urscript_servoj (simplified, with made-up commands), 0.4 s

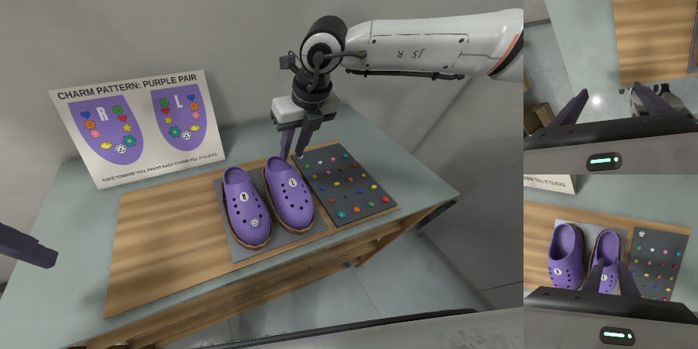R joints 107 33 -104 97 -83 77 50, 510 -133 985, 16 4 -99, 22 -98 0, 33. L joints 107 94 -85 135 -75 106 -124, 271 368 1022, 0 0 -100, 22 -98 0, 110. Torso joints 368. Base. Head -7 49. Camera 147 -9 1334, 65 -8 -76, -12 -99 0
right: servoj([1.8721, 0.5824, -1.8206, 1.6976, -1.4555, 1.3513, 0.8686])
right: rq_move(190)
left: servoj([1.8680, 1.6365, -1.4899, 2.3588, -1.3111, 1.8474, -2.1598])
left: rq_move(36)
set_torso([0.368])
set_base([0.000, 0.000, 0.0000])
set_head([-0.1215, 0.8588])

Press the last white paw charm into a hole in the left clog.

right: servoj([1.7707, 0.4952, -1.8195, 1.2568, -1.4040, 1.4021, 0.5137])
set_base([0.000, 0.000, 0.0001])
set_head([-0.1226, 0.8588])
